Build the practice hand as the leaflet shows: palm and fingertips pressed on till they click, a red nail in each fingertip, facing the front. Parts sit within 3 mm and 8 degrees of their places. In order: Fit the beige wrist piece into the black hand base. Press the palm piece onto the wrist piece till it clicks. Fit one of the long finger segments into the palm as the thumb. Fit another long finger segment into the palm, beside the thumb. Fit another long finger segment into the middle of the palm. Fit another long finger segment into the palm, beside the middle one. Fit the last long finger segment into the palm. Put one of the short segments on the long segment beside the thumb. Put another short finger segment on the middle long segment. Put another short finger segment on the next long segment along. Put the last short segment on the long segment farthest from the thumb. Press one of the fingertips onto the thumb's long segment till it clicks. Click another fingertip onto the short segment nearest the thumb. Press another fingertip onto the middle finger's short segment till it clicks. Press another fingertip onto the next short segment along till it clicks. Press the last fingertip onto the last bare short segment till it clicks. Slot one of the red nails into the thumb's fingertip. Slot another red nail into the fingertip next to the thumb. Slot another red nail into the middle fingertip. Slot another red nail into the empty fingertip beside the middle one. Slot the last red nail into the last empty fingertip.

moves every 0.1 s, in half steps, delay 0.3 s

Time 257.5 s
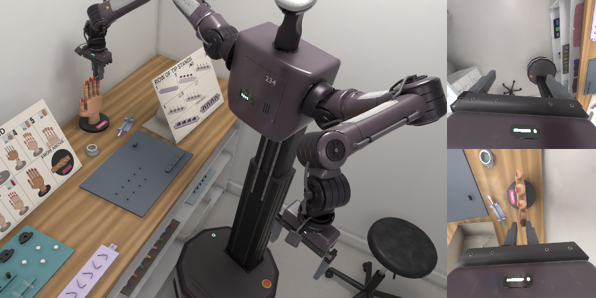C541 R412747618500600500413500550018e477635611 L570686378500600500429500570110e626608430

R506462497
R517448485
R531442468
R544440451
R554446439
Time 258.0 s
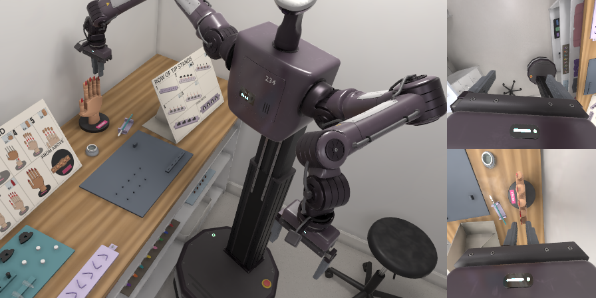C541 R412744618500600500413500550018e478632611 L570685379500600500429500570110e626608430

R557452434
R555458435e540470507
R548468442
R542482453
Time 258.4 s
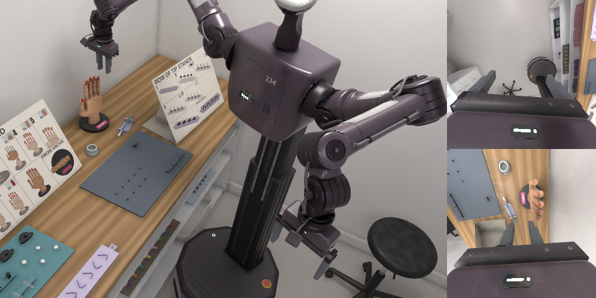C541 R422730606499600501413499550030e486620611 L570686378500600500429500570110e626608430

R531498468
R519508480
R510514490
R506512497
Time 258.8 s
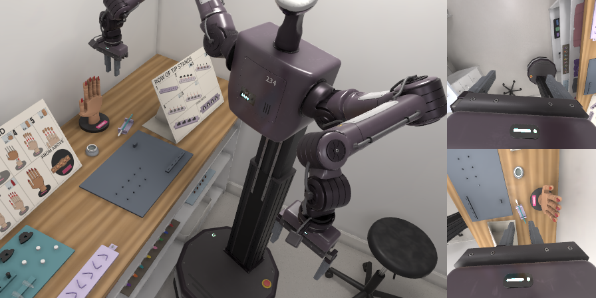C541 R432724594499600501413499550030e494615612 L570686378500600500429500570110e625608430

R504506499
hold
hold
R502498502
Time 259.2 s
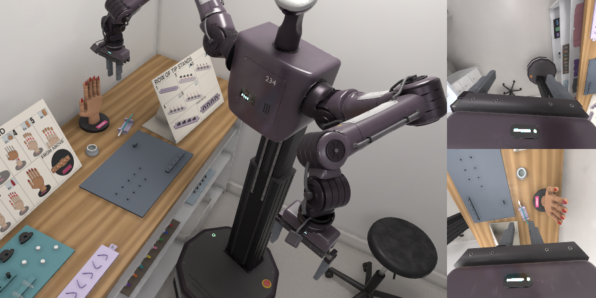C541 R433727592500600500413500550030e494615613 L570686378500600500429500570110e625608430

hold
hold
hold
hold
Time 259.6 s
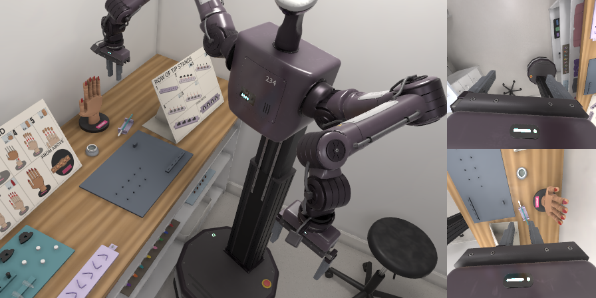C541 R433727592500600500413500550030e494616613 L570686378500600500429500570110e625608430

hold
hold
hold
hold
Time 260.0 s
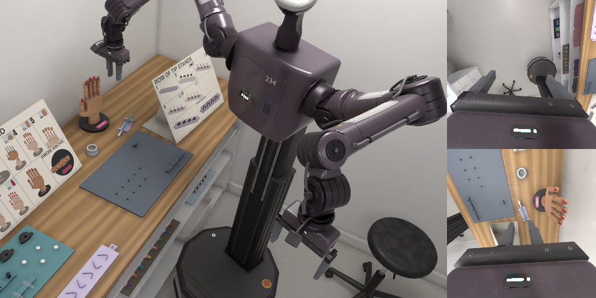C541 R433727592500600500413500550030e494616613 L570686378500600500429500570110e625608430

hold
hold
hold
hold
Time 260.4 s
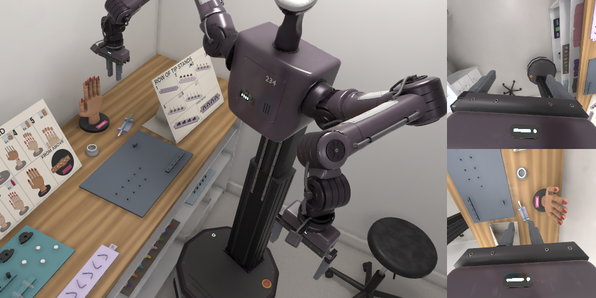C541 R433727592500600500413500550030e494616613 L570686378500600500429500570110e625608430

done
